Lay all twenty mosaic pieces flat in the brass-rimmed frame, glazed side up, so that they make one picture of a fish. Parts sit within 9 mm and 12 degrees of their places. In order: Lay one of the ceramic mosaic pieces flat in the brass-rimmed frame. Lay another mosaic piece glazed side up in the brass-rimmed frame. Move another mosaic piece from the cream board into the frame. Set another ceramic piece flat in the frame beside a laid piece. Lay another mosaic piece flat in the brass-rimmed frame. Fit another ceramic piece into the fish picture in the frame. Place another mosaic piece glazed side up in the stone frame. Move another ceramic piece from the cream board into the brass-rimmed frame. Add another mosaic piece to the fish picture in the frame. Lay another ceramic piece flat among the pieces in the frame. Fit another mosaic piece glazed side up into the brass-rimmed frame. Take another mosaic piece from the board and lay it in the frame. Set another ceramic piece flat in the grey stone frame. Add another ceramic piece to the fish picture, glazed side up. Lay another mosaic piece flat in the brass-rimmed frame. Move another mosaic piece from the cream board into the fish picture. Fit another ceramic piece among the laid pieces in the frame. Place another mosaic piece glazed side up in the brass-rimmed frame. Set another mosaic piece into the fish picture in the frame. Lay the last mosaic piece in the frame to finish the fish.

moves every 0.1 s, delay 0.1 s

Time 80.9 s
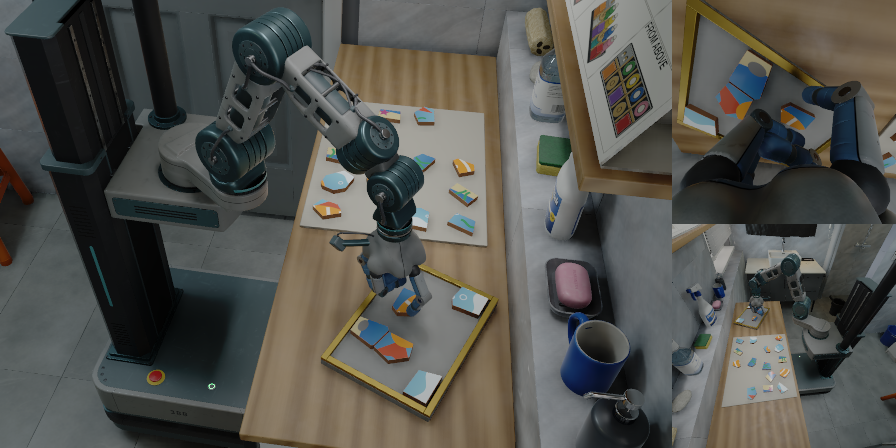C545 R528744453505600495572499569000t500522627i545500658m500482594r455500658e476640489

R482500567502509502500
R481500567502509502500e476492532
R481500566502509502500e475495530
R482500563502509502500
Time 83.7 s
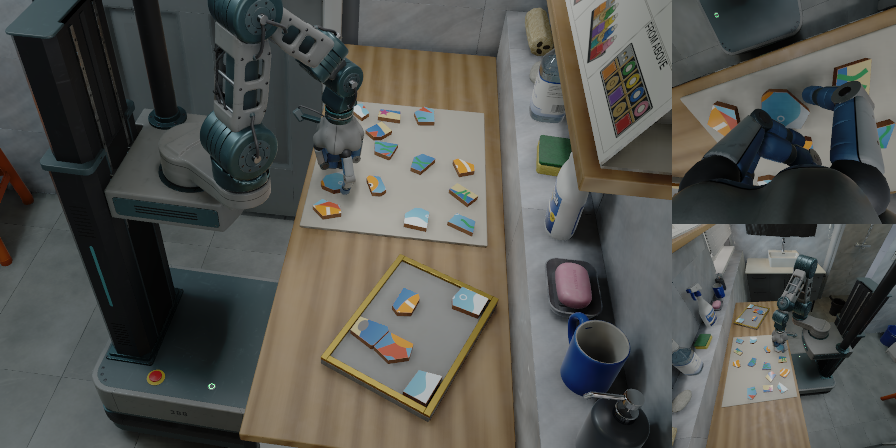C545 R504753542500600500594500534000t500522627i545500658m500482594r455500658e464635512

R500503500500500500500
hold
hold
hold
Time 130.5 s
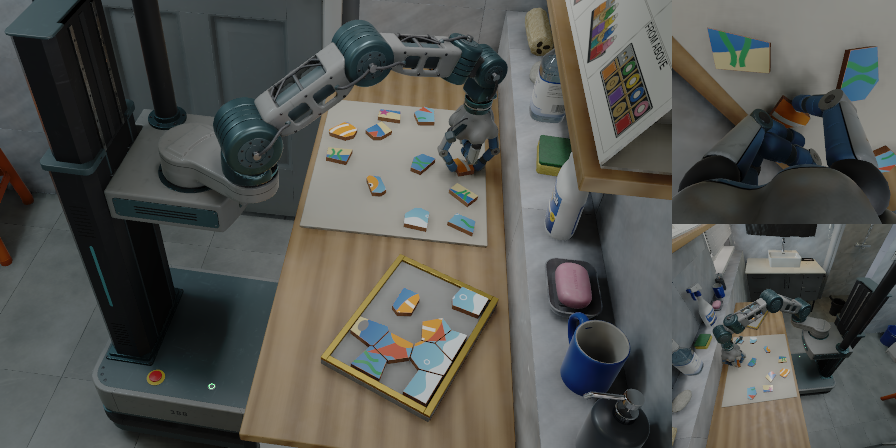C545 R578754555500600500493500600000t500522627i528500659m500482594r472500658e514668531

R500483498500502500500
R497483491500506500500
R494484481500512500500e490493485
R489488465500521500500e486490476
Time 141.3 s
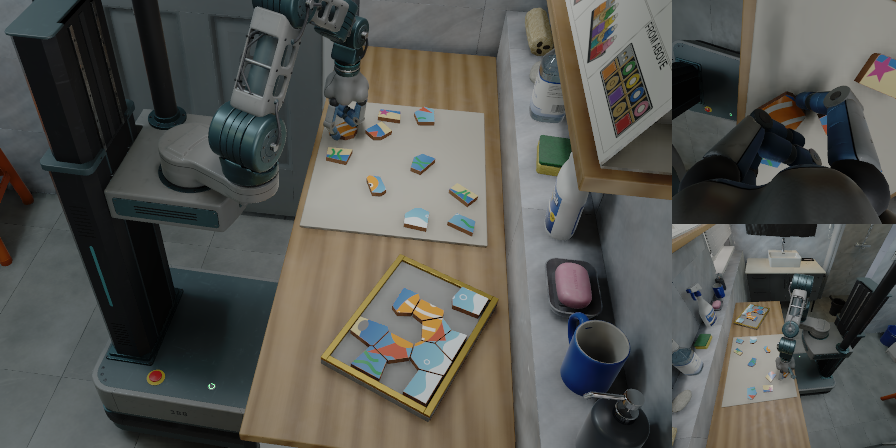C545 R509754590500600500579500438000t500522627i534500658m500482594r465500659e479645541

R500483498500499500500
R502483491500497500500
R503484481499493500500
R507488465499487501500
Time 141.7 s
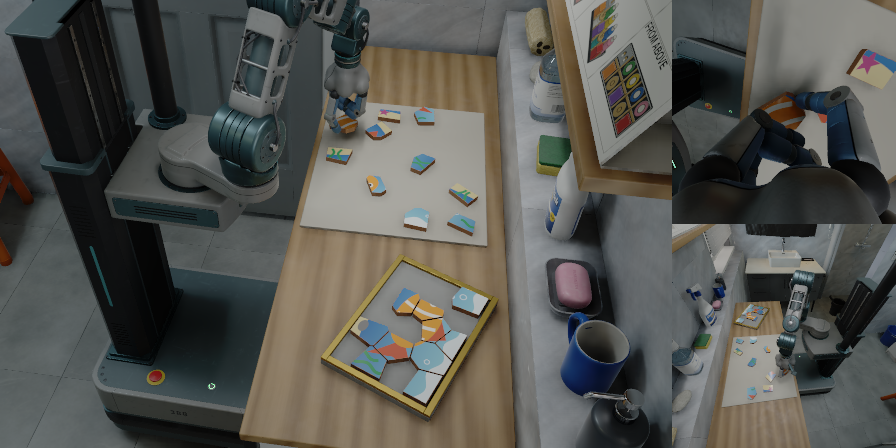C545 R509747587500600500580500441000t500522627i534500658m500482594r465500659e477643537

R509492451498482501500
R511496441498479501500
R512499436498477501500
R512500434498476501500
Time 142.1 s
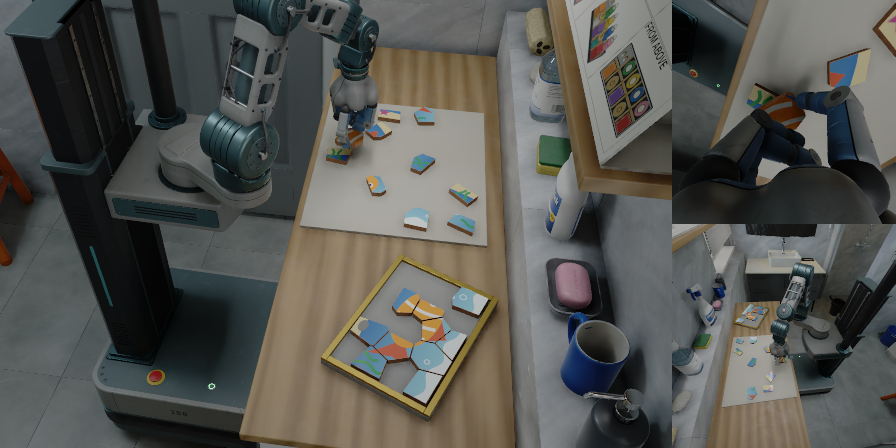C545 R513744566499600498593500464000t500522627i534500658m500482594r465500659e473640525

R512500433497475501500
R511500433497475500500
R512500433497475500500
R512500433497475500500
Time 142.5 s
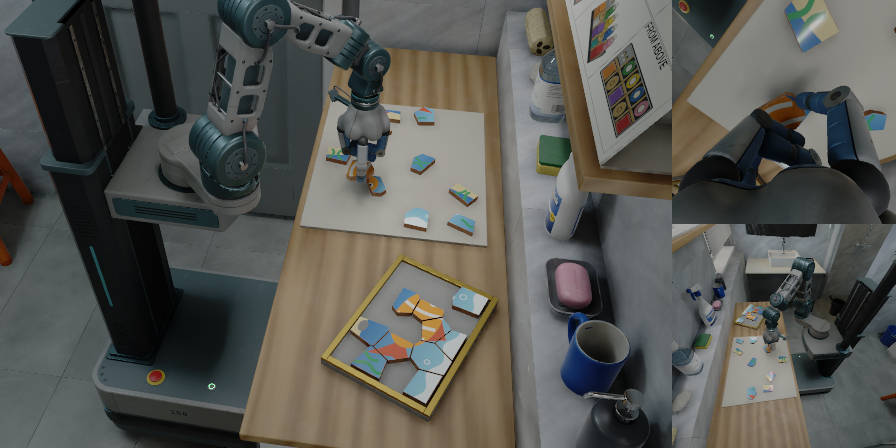C545 R518744538500600495600500499000t500522627i534500658m500482594r465500659e468638512

R513499434497475499500
R512500434497475499500
R512500433497475499500
R512500433498475499500
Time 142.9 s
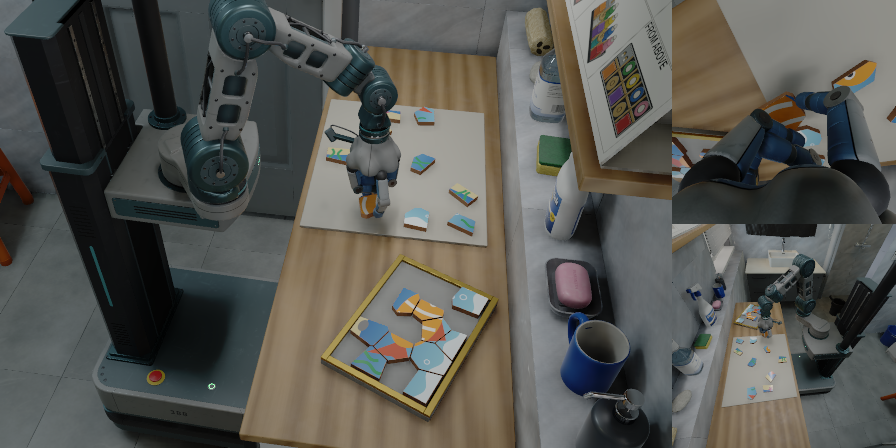C545 R523744510503600492594500534000t500522627i534500658m500482594r465500659e463637503

R512499433498476499500e497505478
R512499433497476498500e499507477
R512500434497475498500
R512500434498475498500
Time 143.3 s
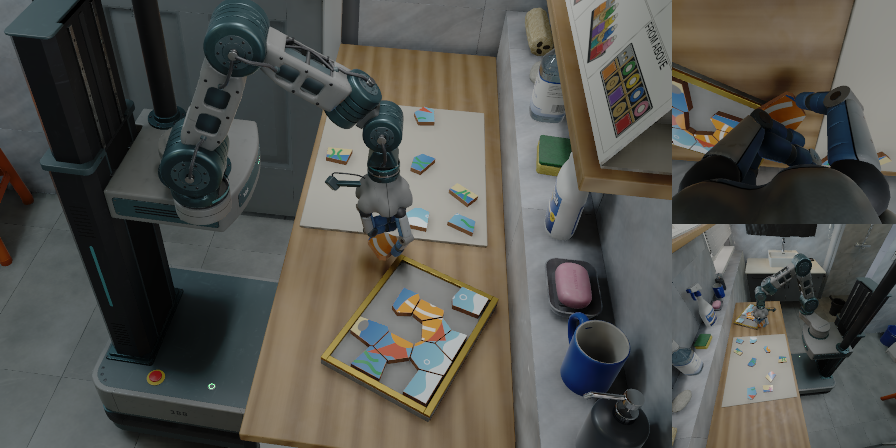C545 R527744481507599492576500565000t500522627i534500658m500482594r465500659e463639494

R512501434498475498500
R511502437498477498500
R510503444498479498500
R509504455499483498500
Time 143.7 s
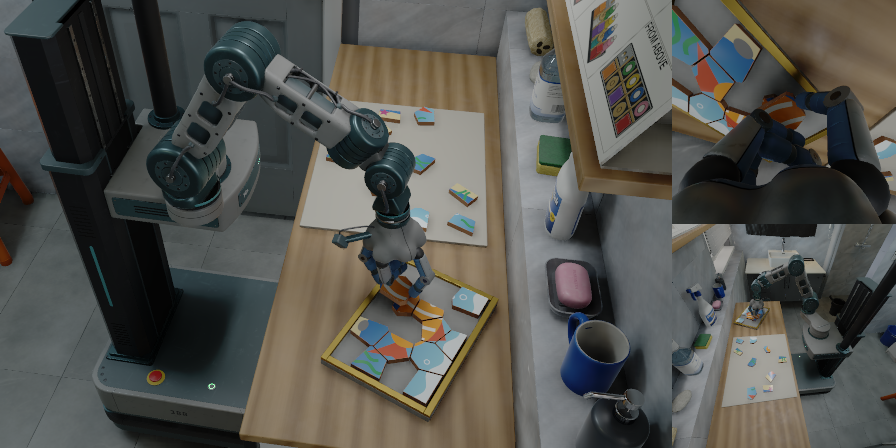C545 R532745454512599493550500587000t500522627i534500658m500482594r465500659e465643483

R507503466499487498500
R505502478499491498500
R502501488499495499500
R501500495
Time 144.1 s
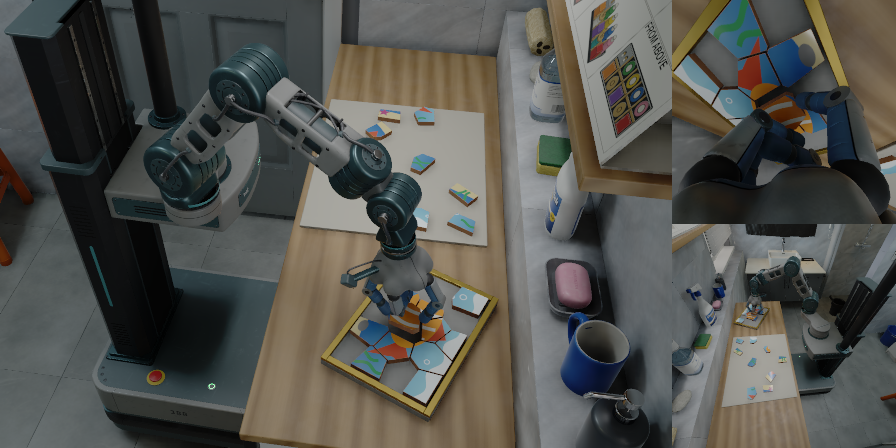C545 R534746441515599495534500594000t500522627i534500658m500482594r465500659e468648475

R501500499
R501500500
R500500500
hold
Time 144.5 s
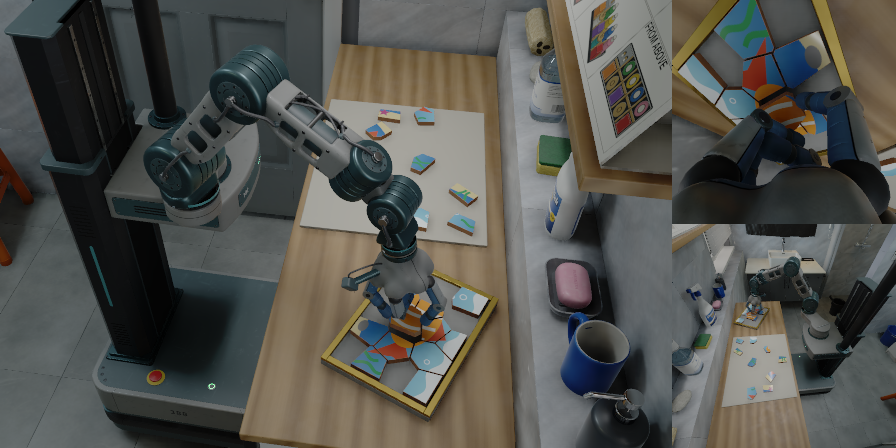C545 R535746440515599495534500594000t500522627i534500658m500482594r465500659e469648474

hold
hold
hold
hold
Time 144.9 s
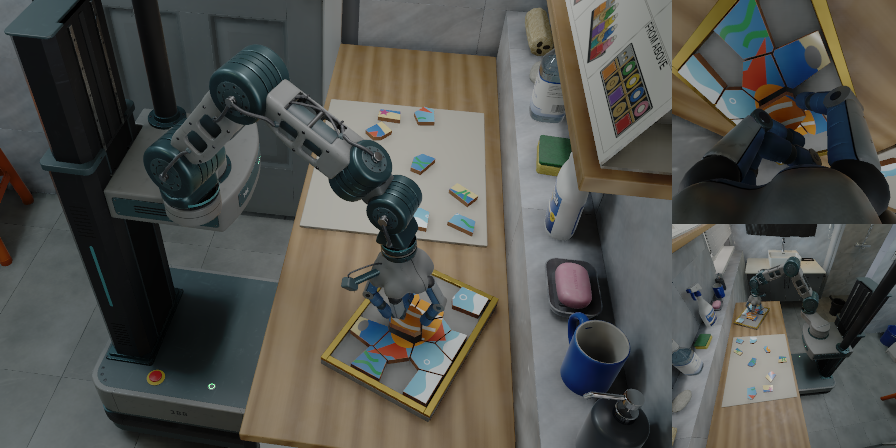C545 R535746440515599495534500594000t500522627i534500658m500482594r465500659e469648474

R499502500
R499505500
R499507500
R500507500
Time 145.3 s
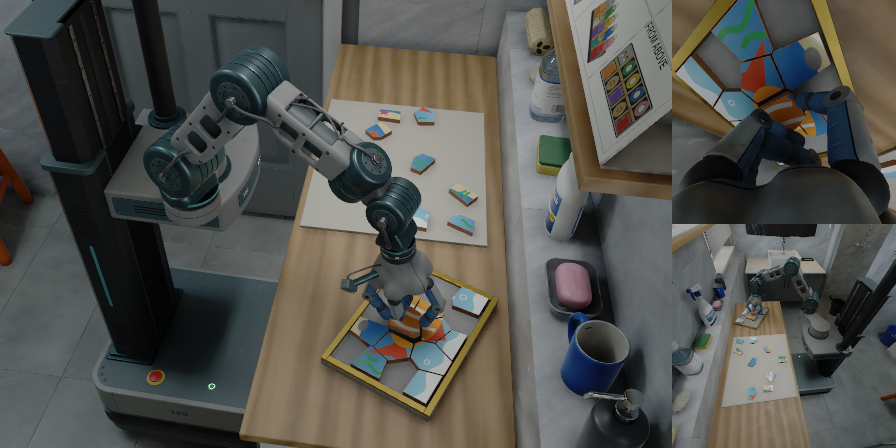C545 R534748440515599495534500594000t500522627i534500658m500482594r465500659e469648474

R500507500
R500506500
R500504500
hold
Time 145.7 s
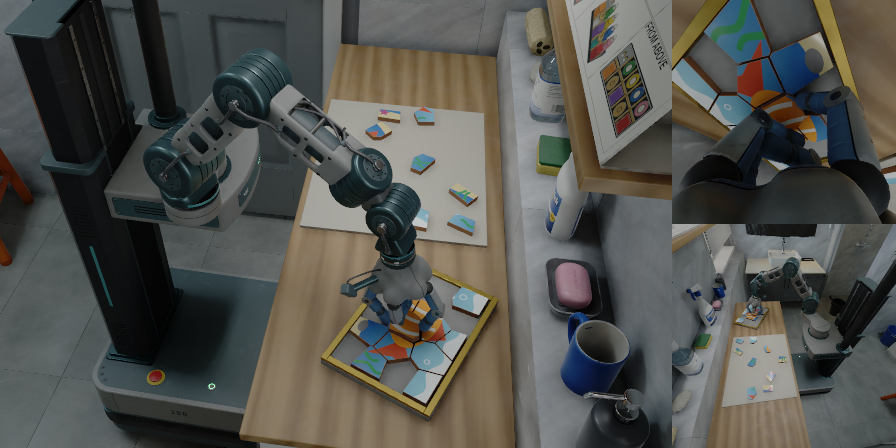C545 R534750440515599495534500594000t500522627i534500658m500482594r465500659e470649473

hold
hold
Ri508500500r491500500
Ri507500499r492500500
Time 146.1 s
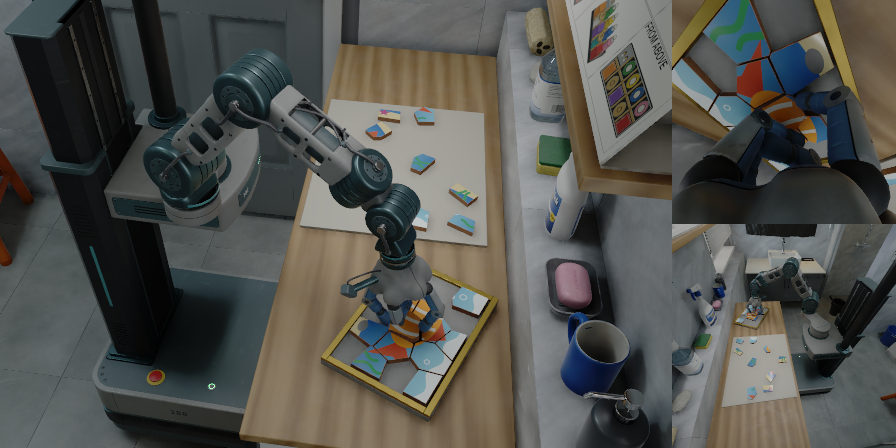C545 R534751440515599495534500594000t500522627i534500658m500482594r465500659e470649473

Rr492500499
Ri507500500
Ri504500500r499500499
hold
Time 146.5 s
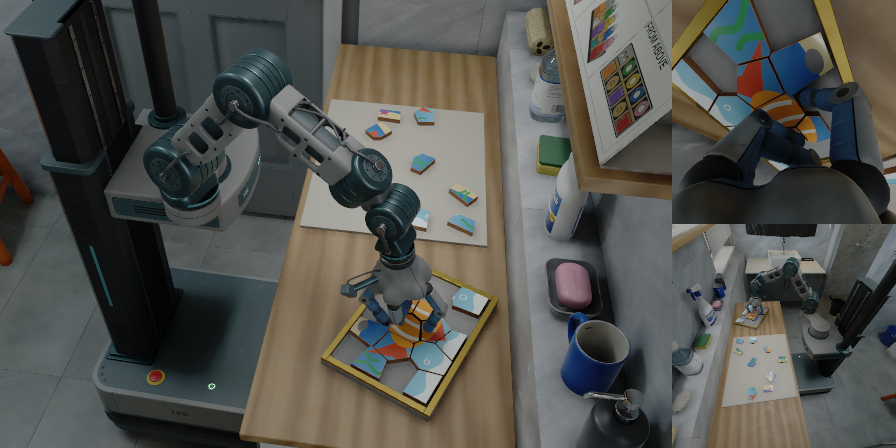C545 R534751440515599494534500594000t500522627i542500657m500482594r456500658e470649473

hold
hold
hold
R500498500
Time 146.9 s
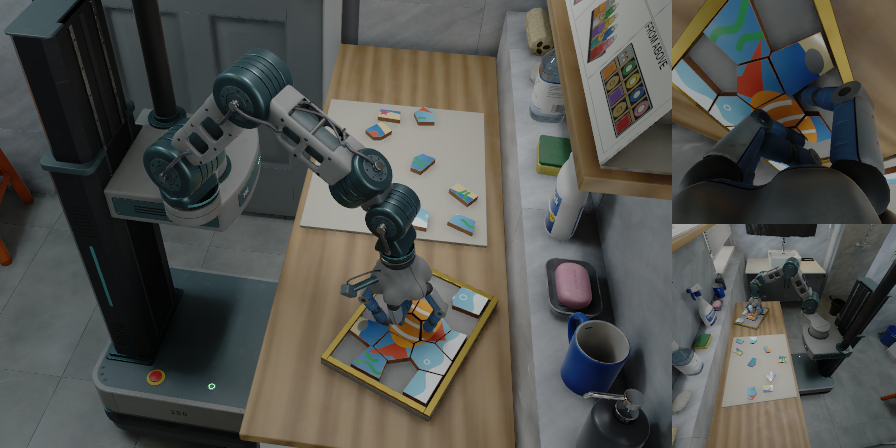C545 R534751440515599494534500594000t500522627i543500657m500482594r457500658e470649473

R500495500
R500491501
R500489503
R500489509
